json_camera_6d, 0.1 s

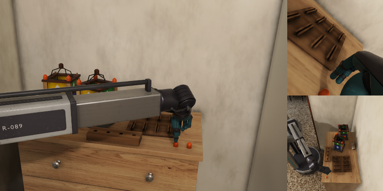R 130 160 1069, -3 94 33, 17 -32 93, 39, tips 15 20 122, 23 75 123, 7 75 123, -8 31 78, -18 33 70. Base. Camera 1492, 3 -95 -33
{"arm": {"position": [0.130, 0.160, 1.069], "rotation": [-0.985, -0.084, 0.150, 0.169, -0.317, 0.933], "gripper": 0.039, "thumb": [0.015, 0.020, 0.122], "index": [0.023, 0.075, 0.123], "middle": [0.007, 0.075, 0.123], "ring": [-0.008, 0.031, 0.078], "little": [-0.018, 0.033, 0.070]}, "base": [0.000, 0.000, 0.000]}

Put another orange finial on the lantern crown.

{"arm": {"position": [0.130, 0.171, 1.072], "rotation": [-0.985, -0.084, 0.150, 0.169, -0.316, 0.933], "gripper": 0.031, "thumb": [0.015, 0.026, 0.122], "index": [0.023, 0.070, 0.123], "middle": [0.007, 0.070, 0.123], "ring": [-0.008, 0.031, 0.078], "little": [-0.017, 0.033, 0.071]}, "base": [0.000, 0.000, 0.000]}
